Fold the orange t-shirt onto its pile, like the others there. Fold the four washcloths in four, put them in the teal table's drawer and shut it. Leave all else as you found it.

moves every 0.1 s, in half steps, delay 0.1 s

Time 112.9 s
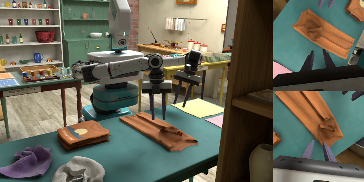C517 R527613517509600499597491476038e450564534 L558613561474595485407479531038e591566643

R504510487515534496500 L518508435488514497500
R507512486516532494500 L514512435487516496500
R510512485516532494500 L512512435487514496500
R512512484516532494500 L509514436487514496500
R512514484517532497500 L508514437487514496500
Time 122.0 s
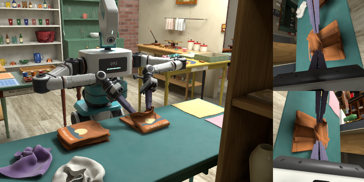C517 R498627567570564470535432436003e382585557 L519627583500565424454568557003e577578682

R485534522485496495500 L484536523487502489500e499536502
R486534520487498496500 L486538520489502490500e496532498
R492522512491500496500 L490524511e496526498
R496508505496500498500 Le500510500
R500502500 L500500500500500500500
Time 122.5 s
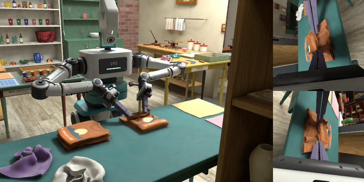C517 R495635572574557465532423445003e379593560 L515635588504558418461576552003e576587682

hold
hold
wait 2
R499500502502500501510 L499500502500500500510
R496498503504500502500 L498498504504500502500
R495496506505500503500 L496498507505500503500
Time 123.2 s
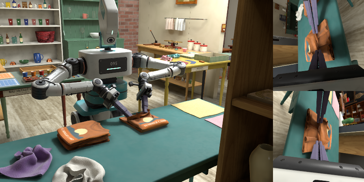C517 R495635572574558465533424444003e379593560 L515635588503558418461576552003e576587682

R491496509509500504500 L495496511507500504500
R481496515515500510500 L494496522513500509500
R473494523523500516500e493462496 L492492534520500514500
R464488524527500518500e484456501 L494488544525502517500
R458480522527500518500e473454505 L501482547526502519500
